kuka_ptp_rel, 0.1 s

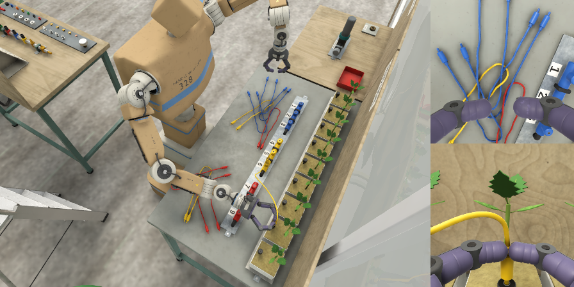R joints 43 31 -73 59 39 -12 152, 674 -335 995, 100 0 2, 0 -100 0, 0, tips 0 -4 130, 0 13 131. L joints 126 47 -122 119 -74 14 -2, 358 327 1042, 7 1 -100, 94 34 6, 18, tips 0 18 130, 0 -17 130. Torso joints 560. Base. Camera 635 -729 2083, -27 45 -85, 86 51 0

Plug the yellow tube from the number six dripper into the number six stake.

R: PTP_REL {A1 -0.28, A2 -0.81, A3 -0.05, A4 -1.75, A5 0.33, A6 1.00, A7 0.45}
R: SET_thumb({thumb_x 0.0, thumb_y 2.7, thumb_z -3.0})
R: SET_index({index_x 0.0, index_y -3.5, index_z -4.2})
L: PTP_REL {A1 -0.15, A2 -0.07, A3 -0.04, A4 -0.12, A5 0.08, A6 -0.09, A7 -0.05}
L: GRIP(17.9)
